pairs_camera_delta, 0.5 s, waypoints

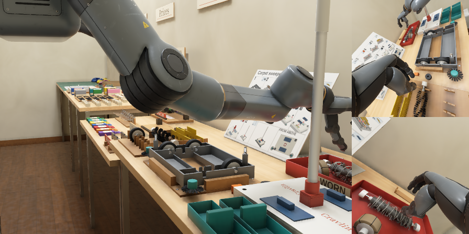R 419 49 845, 42 87 25, 87 -47 16, 50, tips 17 13 123, 27 80 125, 6 80 124, -13 41 66. L -18 -31 1185, -1 99 16, -89 -8 44, 12, tips 17 -33 123, 25 -61 125, 6 -61 124, -13 -40 66. Base. Camera 1130, 0 -99 -16

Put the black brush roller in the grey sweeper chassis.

R: position x=-4 y=-4 z=-3 rotation rx=+0.0 ry=+0.1 rz=-0.5 grip=+1 thumb thumb_x=+0 thumb_y=+1 thumb_z=+0 index index_x=+0 index_y=+0 index_z=+0 middle middle_x=+0 middle_y=+1 middle_z=-1 ring ring_x=+0 ring_y=+0 ring_z=+0 | L: position x=-5 y=-3 z=-2 rotation rx=+0.1 ry=+0.1 rz=-0.4 grip=+1 thumb thumb_x=+0 thumb_y=+0 thumb_z=+0 index index_x=+0 index_y=-1 index_z=+1 middle middle_x=+0 middle_y=+0 middle_z=+0 ring ring_x=+0 ring_y=+0 ring_z=+0 | base forward=-26 left=+0 turn_left=+0.0
